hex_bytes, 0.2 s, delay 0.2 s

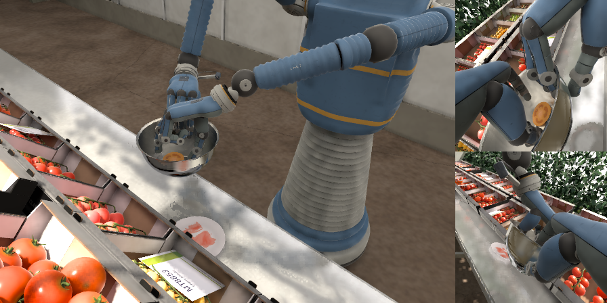R -123 704 1076, -2 81 -59, -4 -59 -81, 0, tips 26 62 197, 36 86 199, 7 84 198, -22 91 193. L -150 707 964, -27 93 -26, 96 27 -4, 54, tips 26 -20 198, 27 -129 200, 11 -70 119, -18 -65 106. Camera 1731, 2 59 81, 100 -3 0

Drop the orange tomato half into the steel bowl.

7EA7DE843800800800FFF80080080080080080080080080080080080070F8E4641800800800A64800800800800800800800800800800800800
